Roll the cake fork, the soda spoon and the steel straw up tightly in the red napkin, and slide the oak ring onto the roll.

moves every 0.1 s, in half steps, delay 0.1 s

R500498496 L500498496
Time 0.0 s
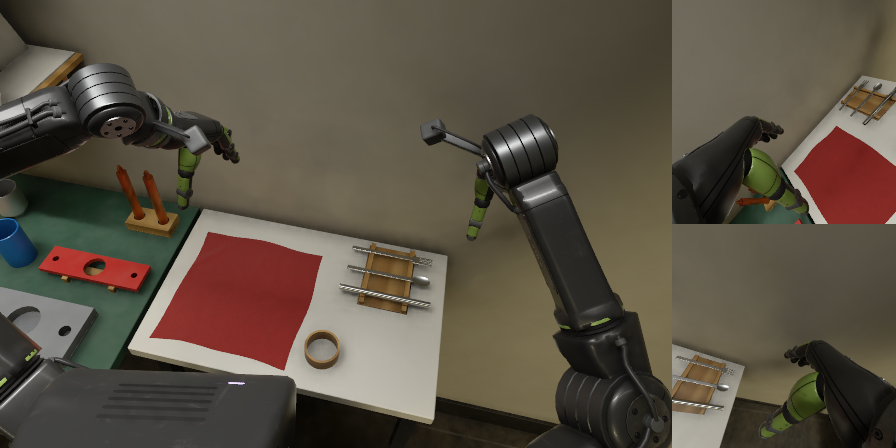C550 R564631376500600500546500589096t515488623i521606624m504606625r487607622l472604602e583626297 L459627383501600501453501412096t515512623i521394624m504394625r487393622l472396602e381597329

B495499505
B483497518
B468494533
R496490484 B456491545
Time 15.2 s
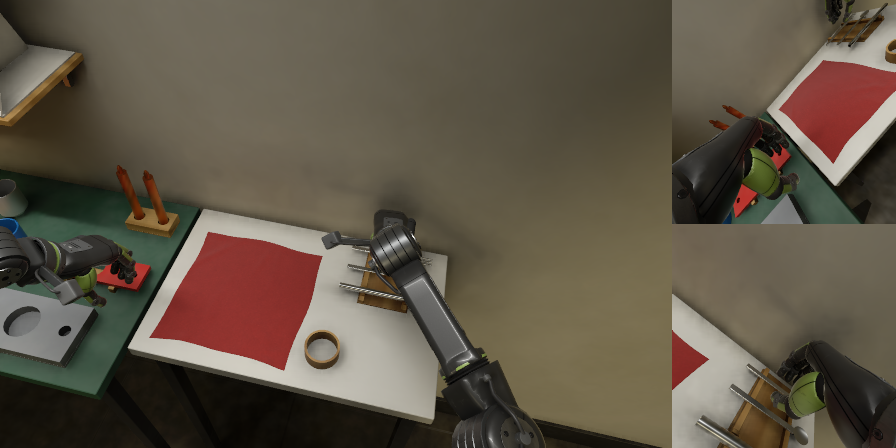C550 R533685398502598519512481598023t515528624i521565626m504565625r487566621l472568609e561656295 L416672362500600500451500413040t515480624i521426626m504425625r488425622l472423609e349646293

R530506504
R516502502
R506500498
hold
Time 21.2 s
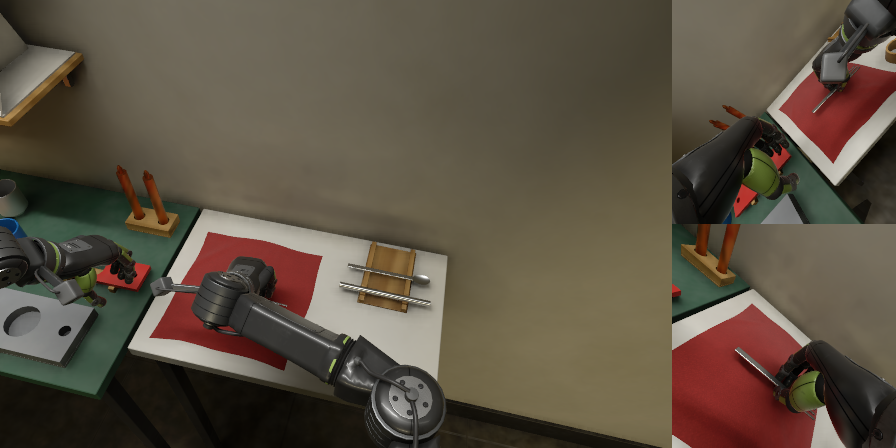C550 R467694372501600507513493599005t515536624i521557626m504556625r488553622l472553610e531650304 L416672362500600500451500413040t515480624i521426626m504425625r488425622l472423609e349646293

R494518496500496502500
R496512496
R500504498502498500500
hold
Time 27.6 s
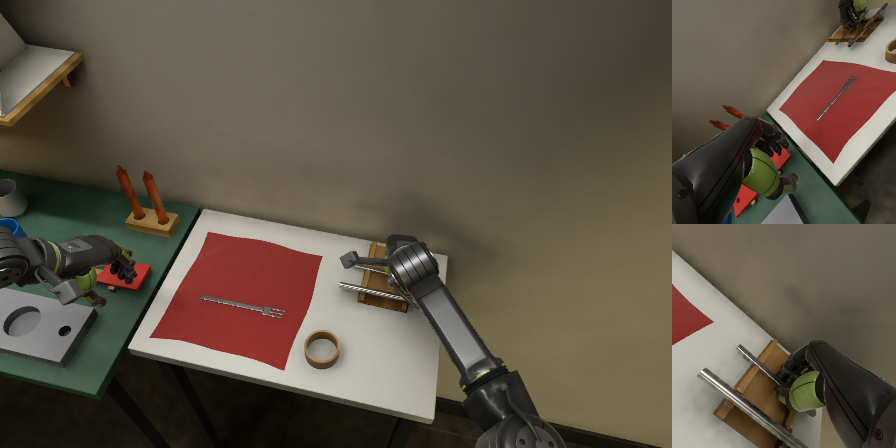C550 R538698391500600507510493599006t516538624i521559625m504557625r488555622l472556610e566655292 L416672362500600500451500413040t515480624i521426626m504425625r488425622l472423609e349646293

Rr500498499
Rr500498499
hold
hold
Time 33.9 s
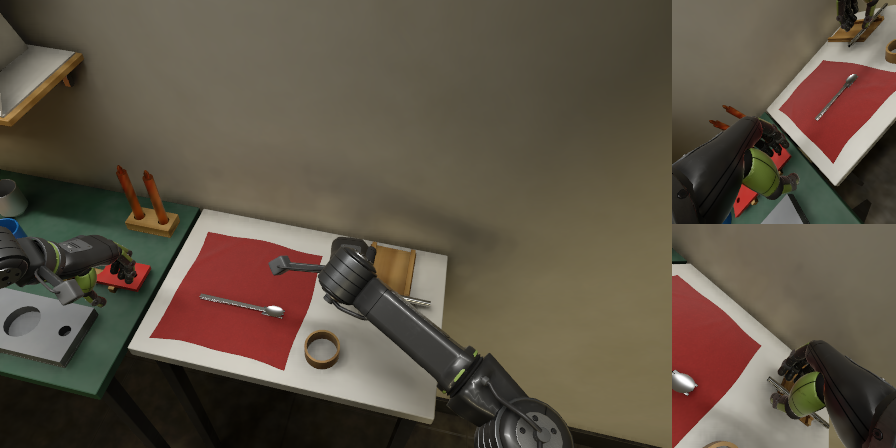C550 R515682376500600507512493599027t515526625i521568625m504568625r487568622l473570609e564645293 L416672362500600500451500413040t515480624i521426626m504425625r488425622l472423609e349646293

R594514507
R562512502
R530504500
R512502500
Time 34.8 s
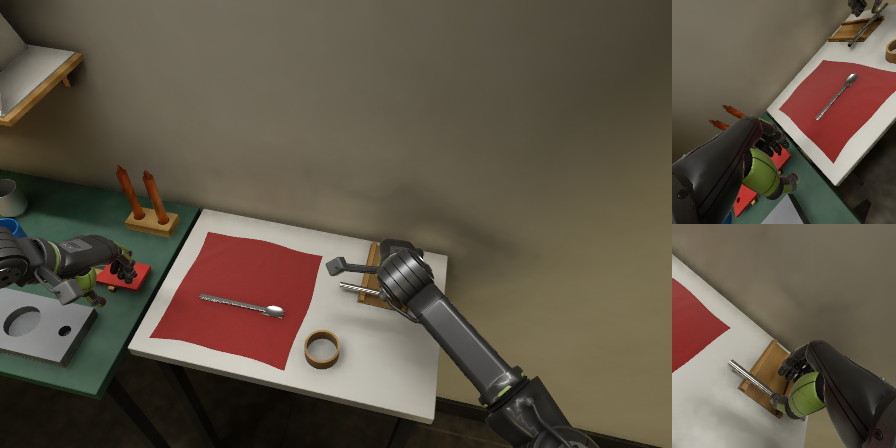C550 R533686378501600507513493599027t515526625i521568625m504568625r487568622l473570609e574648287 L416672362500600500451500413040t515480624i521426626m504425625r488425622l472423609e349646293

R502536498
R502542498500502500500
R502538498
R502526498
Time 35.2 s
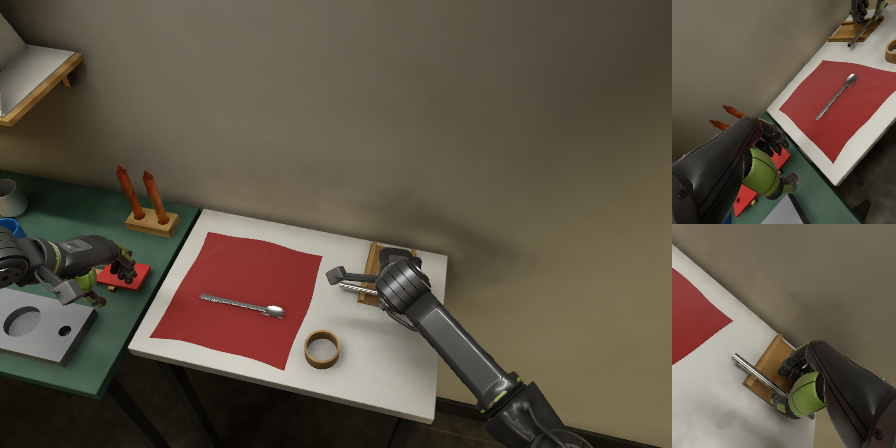C550 R533693378501600507513493599027t515526625i521568625m504568625r487568622l473570609e574652286 L416672362500600500451500413040t515480624i521426626m504425625r488425622l472423609e349646293

R502514498
hold
hold
Rt500507500i500495501m500494500r500494500l500495500
Ri500489501m500490500l499490500
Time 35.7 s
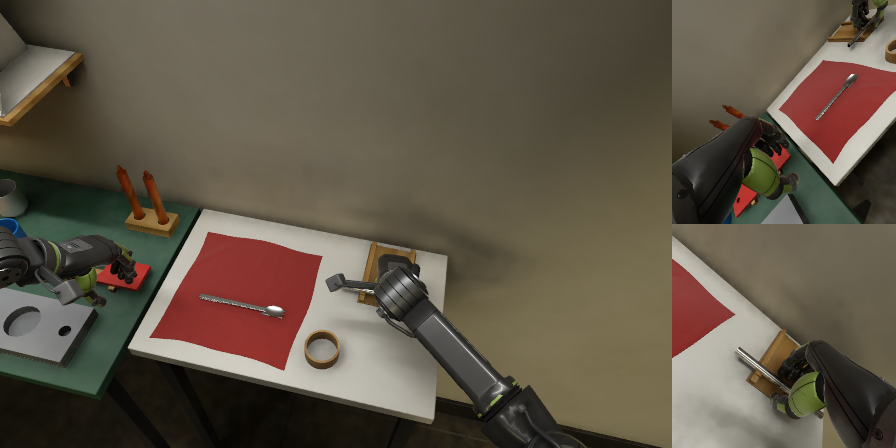C550 R533697378501600507514493599027t515526625i521568625m504568625r487568622l473570609e574654286 L416672362500600500451500413040t515480624i521426626m504425625r488425622l472423609e349646293

Rt500507500i500495500m500494500r500494500
Rt500506499i500494499m500495499r500494500l500496500
Rt500506498i500496498m500499499l501498500
Rt500507497i500494498m500498499r500495500l500497500
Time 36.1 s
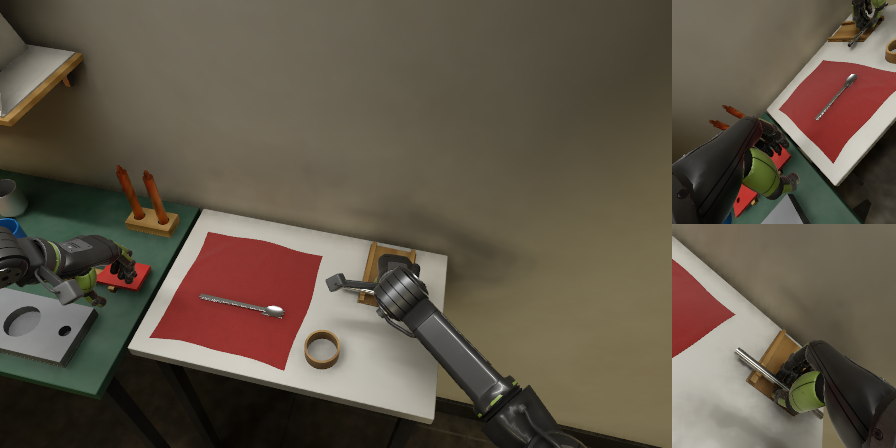C550 R533697378501600507514493599011t515534625i521560626m504560625r487561622l472561609e574654286 L416672362500600500451500413040t515480624i521426626m504425625r488425622l472423609e349646293

Rt500506498r500495500l500494500
Ri500496499
hold
Rr501497499
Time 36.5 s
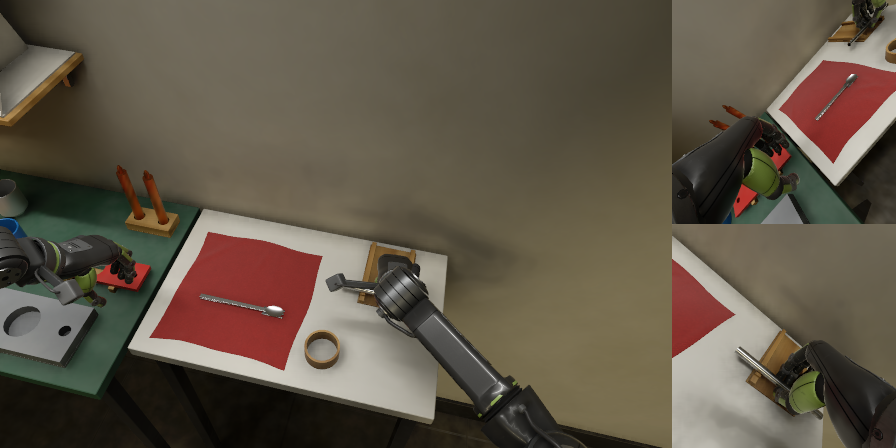C550 R533697378501600507514493599008t515535624i521558625m504558625r487556623l472556609e574654286 L416672362500600500451500413040t515480624i521426626m504425625r488425622l472423609e349646293

hold
hold
hold
hold
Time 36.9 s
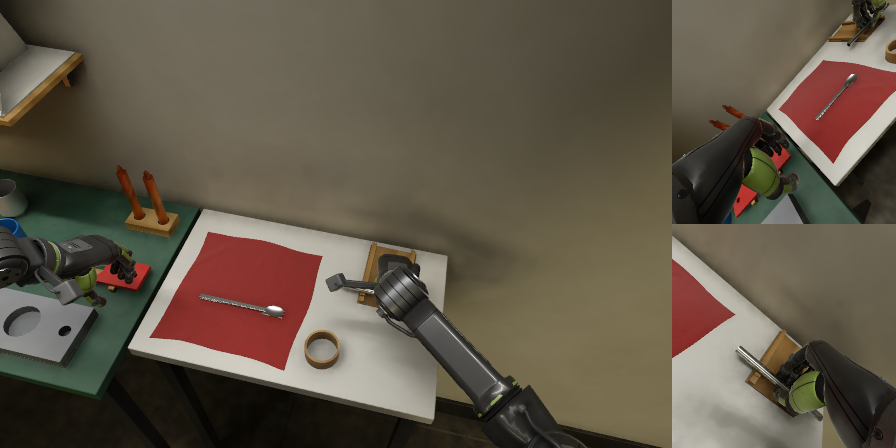C550 R533697378501600507514493599009t516535624i521558625m504558625r488555622l472555609e574654286 L416672362500600500451500413040t515480624i521426626m504425625r488425622l472423609e349646293

R500496496
R500490498
R500482498
R490470498
R476458498
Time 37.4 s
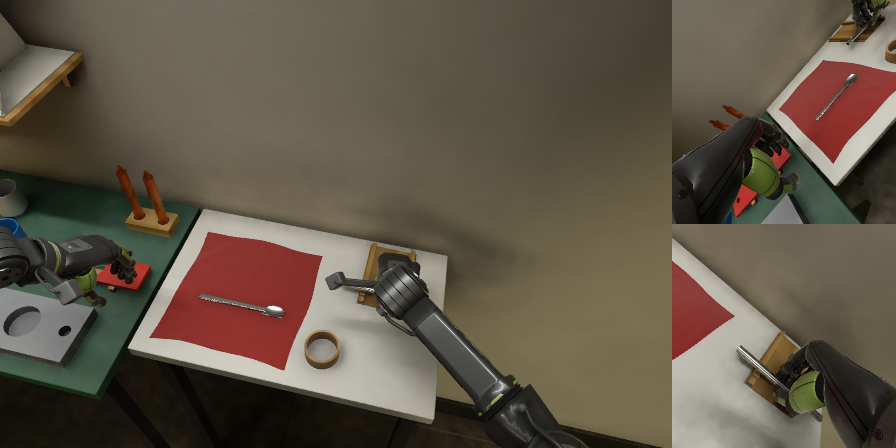C550 R533695378501600507514493599009t516535624i521558625m504558625r488555622l472555609e574653286 L416672362500600500451500413040t515480624i521426626m504425625r488425622l472423609e349646293

R448454498
R424456500
R402466501
R390478501
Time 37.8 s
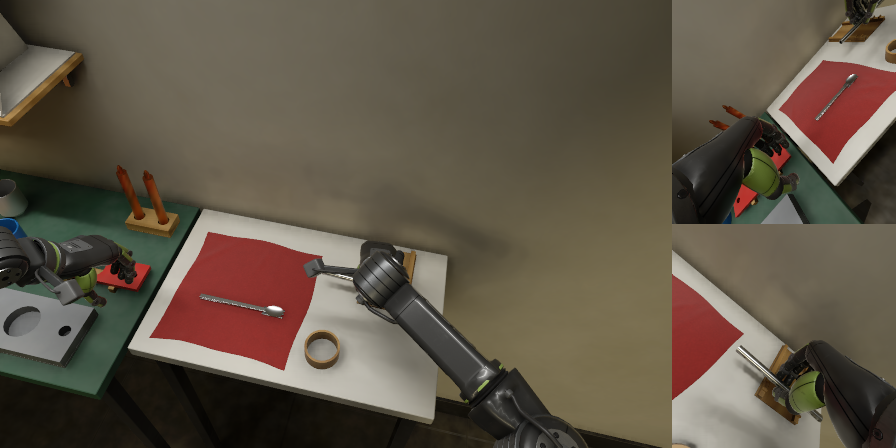C550 R522686378501600507514493599009t516535624i521558625m504558625r488555622l472555609e568648291 L416672362500600500451500413040t515480624i521426626m504425625r488425622l472423609e349646293

R386492501500498500500
R384500501
R382506501
R388508501
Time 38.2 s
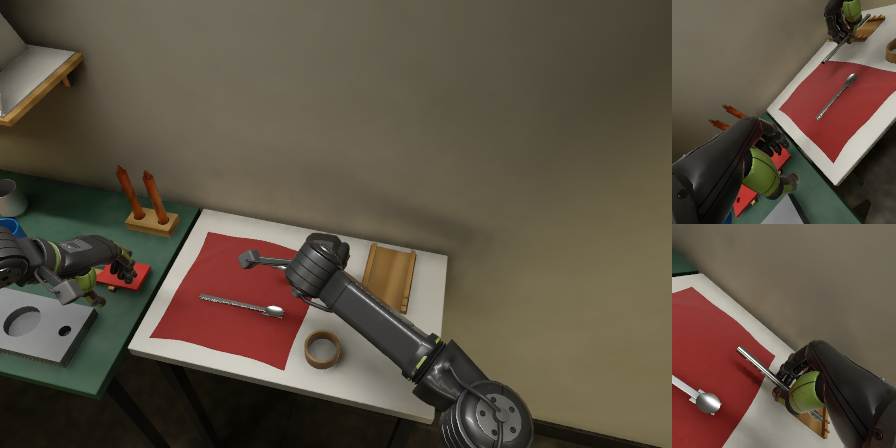C550 R497684379501600507513493599009t516535624i521558625m504558625r488555622l472555609e552645299 L416672362500600500451500413040t515480624i521426626m504425625r488425622l472423609e349646293

R400514499
R418518498
R436524498
R452526498e452522506
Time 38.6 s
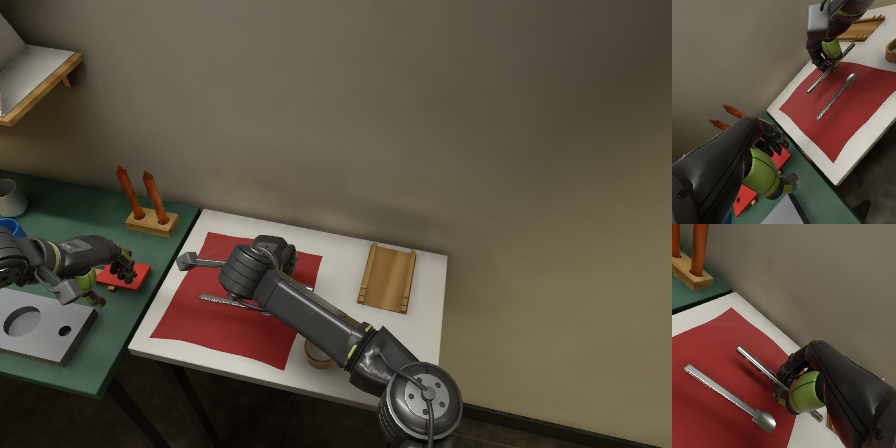C550 R474688379501600507513493599009t516535624i521558625m504558625r488555622l472555609e533646304 L416672362500600500451500413040t515480624i521426626m504425625r488425622l472423609e349646293

R468520498
R482512498
R492504498
hold
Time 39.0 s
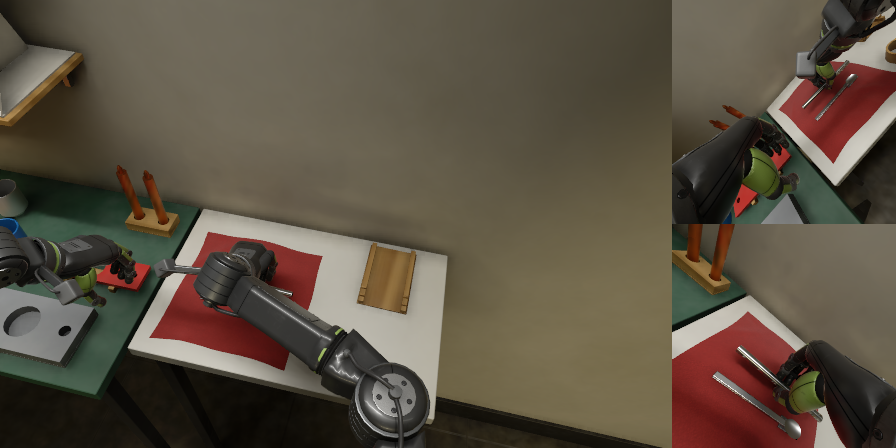C550 R466693379501600507513493599009t516535624i521558625m504558625r488555622l472555609e526649305 L416672362500600500451500413040t515480624i521426626m504425625r488425622l472423609e349646293

hold
hold
R502502498500498500500
R502508498
R502516498500498500500
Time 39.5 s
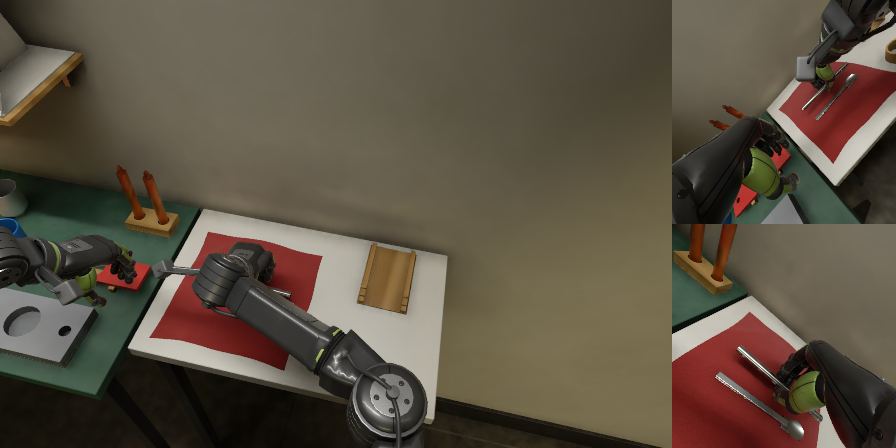C550 R466693379501600507512493599009t516535624i521558625m504558625r488555622l472555609e525649305 L416672362500600500451500413040t515480624i521426626m504425625r488425622l472423609e349646293

R502520498500496500500
R502518498
R502510496
R500504496
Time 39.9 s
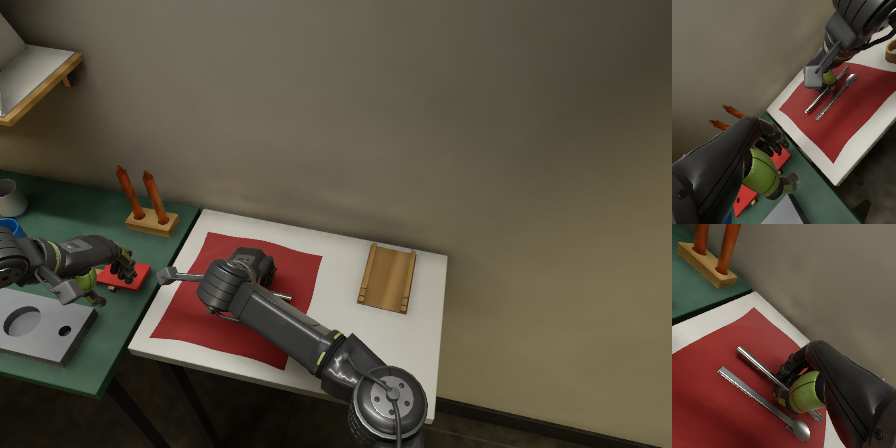C550 R466697379501600507510493599009t516535624i521558625m504558625r488555622l472555609e526652304 L416672362500600500451500413040t515480624i521426626m504425625r488425622l472423609e349646293

hold
hold
R502496498
Rt500504499i500497499r500498499
Rt500502500i500499500r500499500
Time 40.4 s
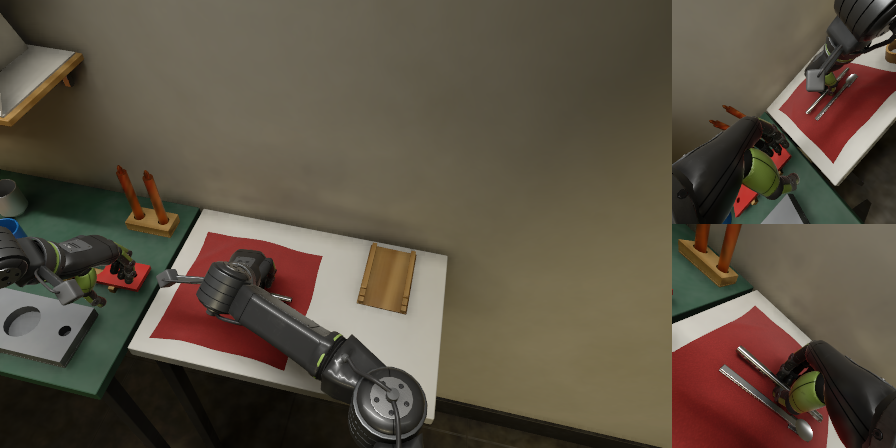C550 R466698379501600507510493599009t516535624i521558625m504558625r488555622l472555609e526652304 L416672362500600500451500413040t515480624i521426626m504425625r488425622l472423609e349646293

Rt500499500i500501500m500501500r500501500l500501500
Rt500497500i500503500m500504500r500504500l500504500
Rt500495500i500505500m500506500r500505500l500506500
Rt499486500i500515500m500514501r500519500l499515501
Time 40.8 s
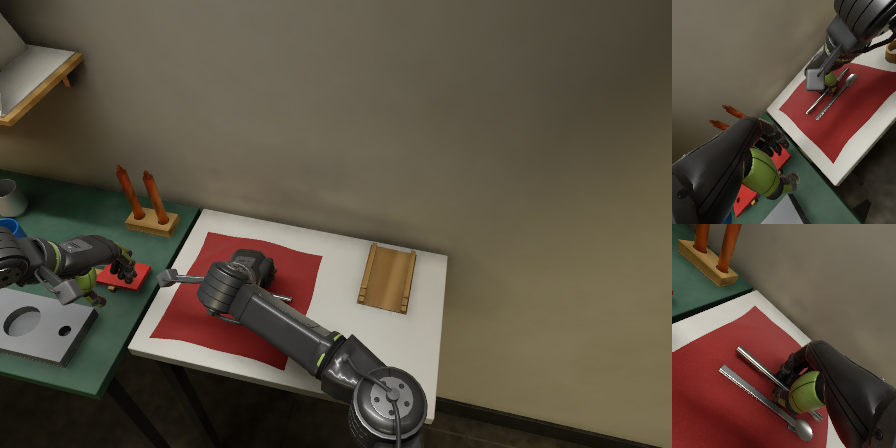C550 R466698379501600507510493599012t516533624i521560625m504559624r487556622l472556609e526652304 L416672362500600500451500413040t515480624i521426626m504425625r488425622l472423609e349646293

Ri500513500m500513501r500516499l500517501
Rl500513500
Rr500504499l501507499
Rr500502500
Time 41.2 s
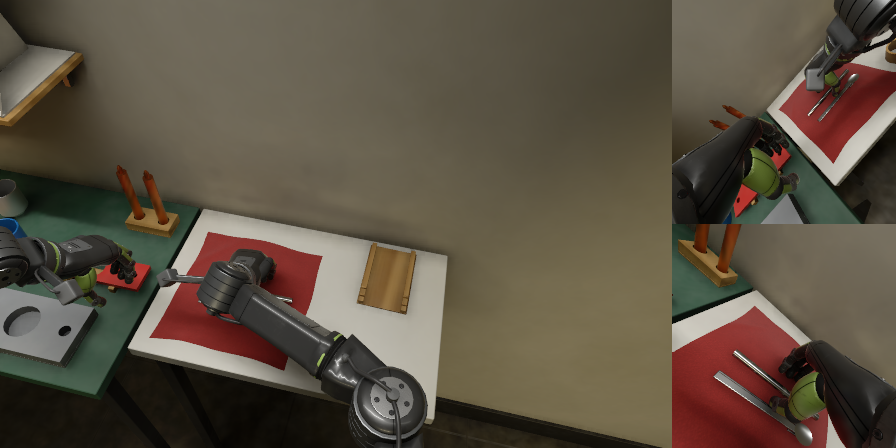C550 R466698379501600507510493599038t515520624i521574625m504574625r487573621l472574610e526652304 L416672362500600500451500413040t515480624i521426626m504425625r488425622l472423609e349646293

hold
hold
R502498498
R502498502
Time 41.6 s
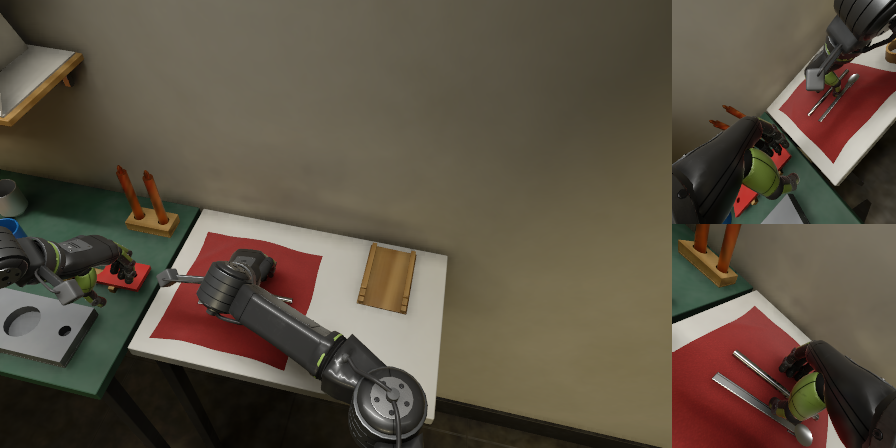C550 R466698379501600507510493599040t515519624i521574625m504574625r487575621l473577609e526652304 L416672362500600500451500413040t515480624i521426626m504425625r488425622l472423609e349646293

R504498506
R502492504
R504484502
R506470498502498500500
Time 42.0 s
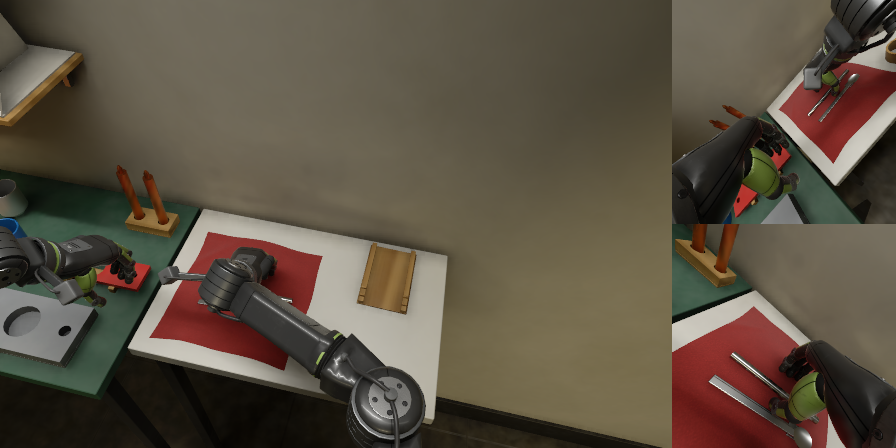C550 R466698380501600507510493599040t515519624i521574625m504574625r487575621l473577609e525652304 L416672362500600500451500413040t515480624i521426626m504425625r488425622l472423609e349646293

R510462492500498500500
R520466472498496500500
R530472454496494500500 L504498498
R540480438496492500500 L514504498
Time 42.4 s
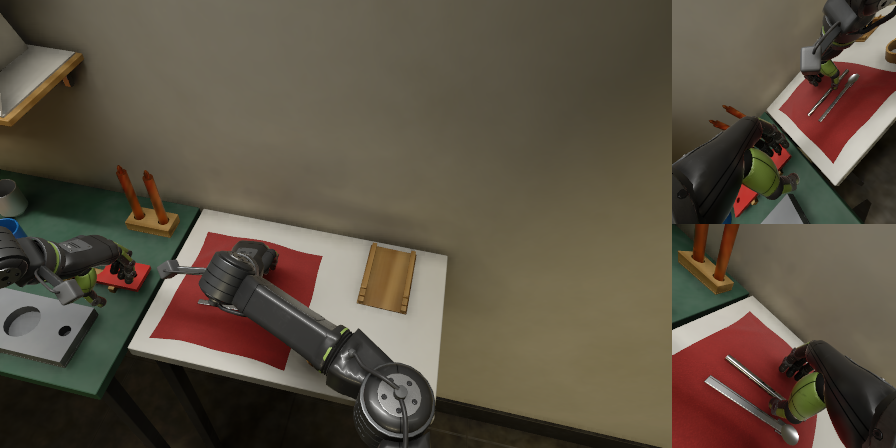C550 R468691378501600506508494599040t515519624i521574625m504574625r487575621l473577609e529648304 L416672362500600500451500413040t515480624i521426626m504425625r488425622l472423609e349646293

R544486426494490500500 L526512498
R544492424494490500500 L548526498
R538496428494492500500e564508482 L566538500502500500500
R524508438496494500500 L574546500
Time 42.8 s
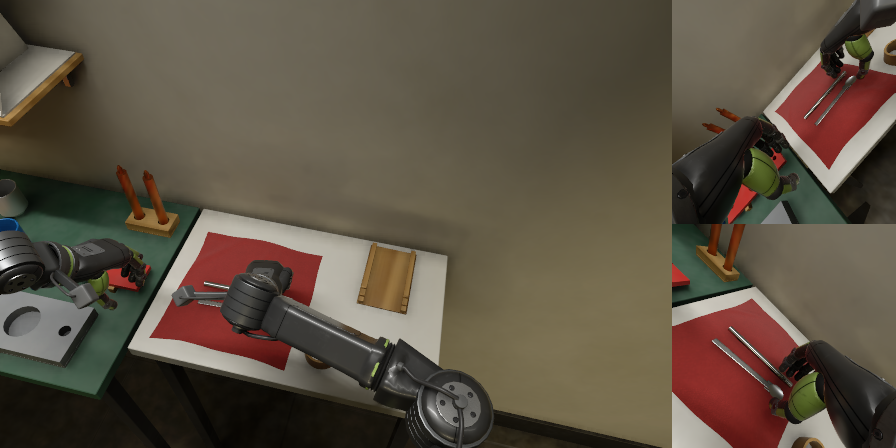C550 R477689364501600504501496600040t515519624i521574625m504574625r487575621l473577609e546647301 L422675362500600500451500413040t515481624i521426626m504425625r488425622l472423609e351647296

R510518452 L572548500
R502518466498498500500 L554550500
R500512480 L532548498
L514536496
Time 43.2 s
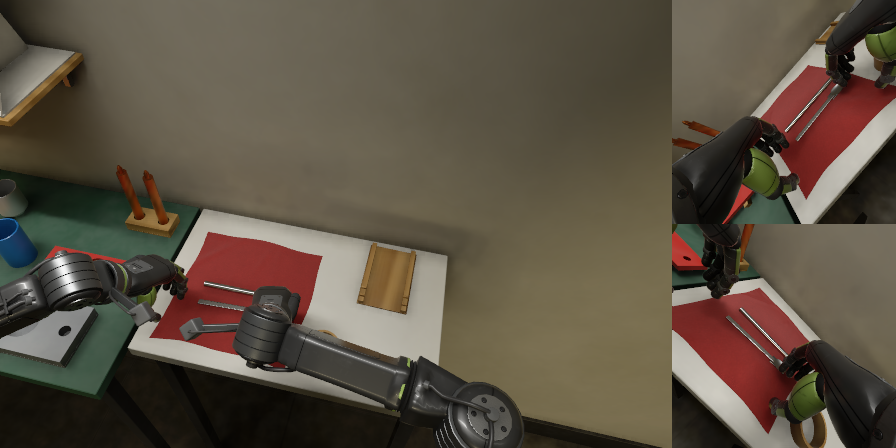C550 R480691353500600502498498600040t515519624i521574625m504574625r487575621l473577609e553649299 L437686363500600501451500413040t515481624i521426626m504425625r488425622l472423609e358650305

R500500496 L504524496
hold
L502502498
hold
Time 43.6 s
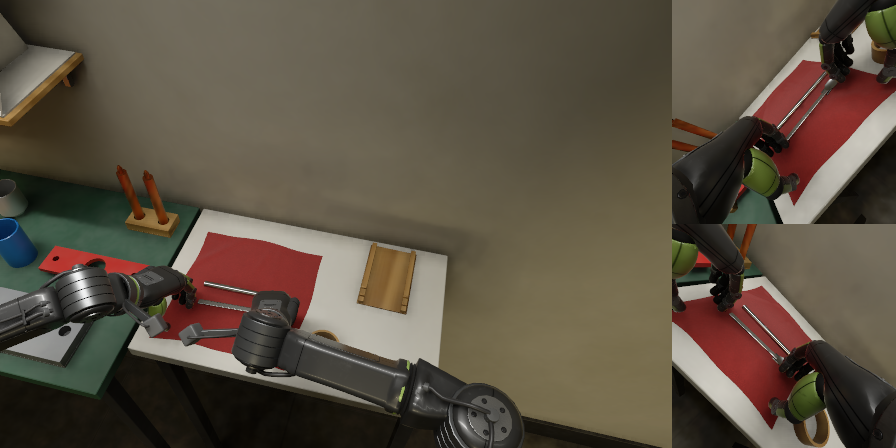C550 R480692352500600502498498600040t515519624i521574625m504574625r487575621l473577609e553650299 L438693362500600501451501413040t515481624i521426626m504425625r488425622l472423609e358652305

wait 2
R502504498 L500502498
R502512498 L502508500
R502522496 L502518500
R500526496 L502524500
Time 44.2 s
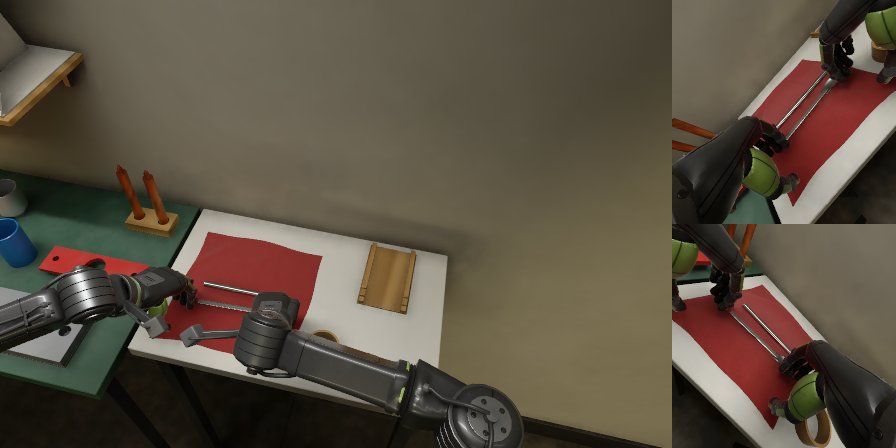C550 R480694352500600502498498600040t515519624i521574625m504574625r487575621l473577609e553651299 L438694363500600501451501413040t515481624i521426626m504425625r488425622l472423609e358653305

R500524498 L500522500
R500516498 L502514498
L502506498
R502500496
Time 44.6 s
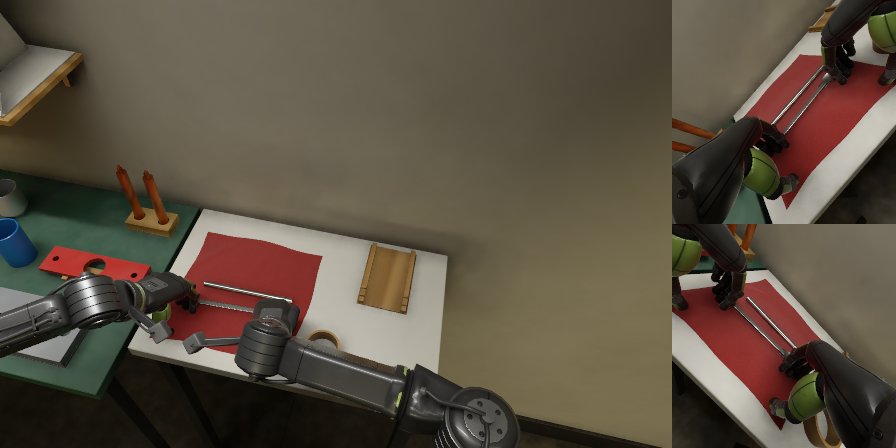C550 R480699352500600502498498600040t515519624i521574625m504574625r487575621l473577609e553653299 L439699363500600501451501413040t515481624i521426626m504425625r488425622l472423609e358654305

L500502498500500500500
Lt501500500
hold
R502502498
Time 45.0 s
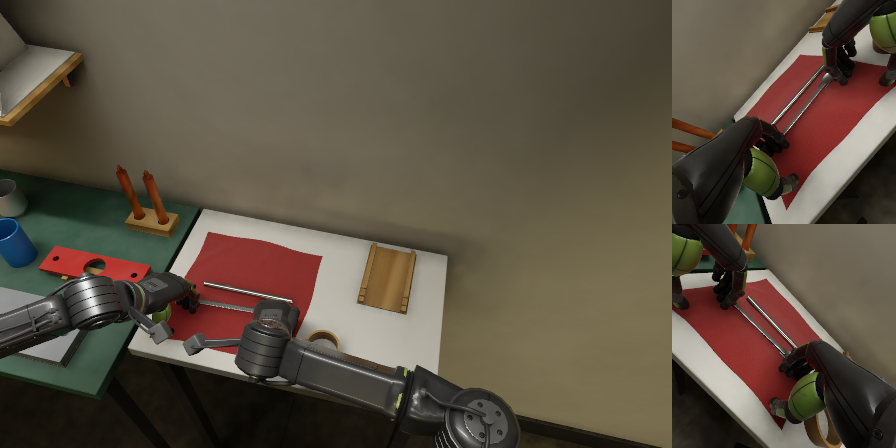C550 R480699352500600502498498600040t515520624i521574625m504574625r487575621l473577609e553653299 L439699363500600501451501413040t515481624i521426626m504425625r488425622l472423609e358654305

hold
R502504498
R502506500
hold
R502506498500500500500 Li500499499
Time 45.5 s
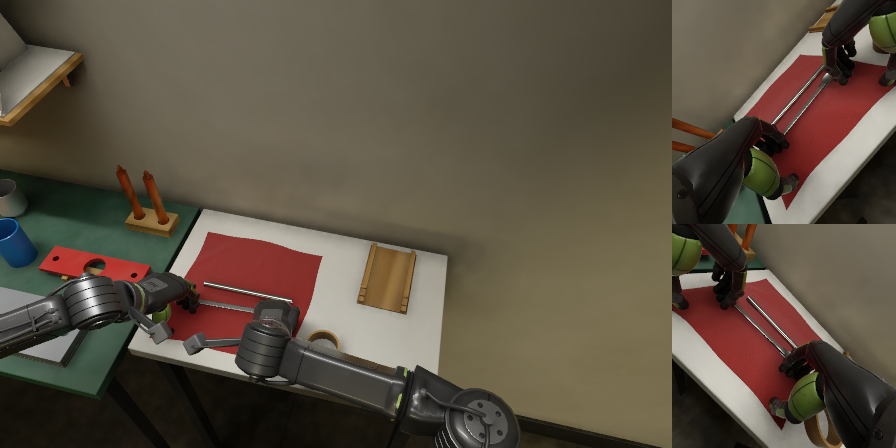C550 R480699352500600502498499600040t515519624i521574625m504574625r487575621l473577609e553653299 L439699363500600501451501413040t515481624i521426626m504425625r488425622l472423609e358654305

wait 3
Li500501501
Lt500499500i500499500r500503500l500503500
Lt501494499i500502500m500501500r500504500l500504500
Rt500500501 Lt501489499i500504500m500502500r500504500l500504500
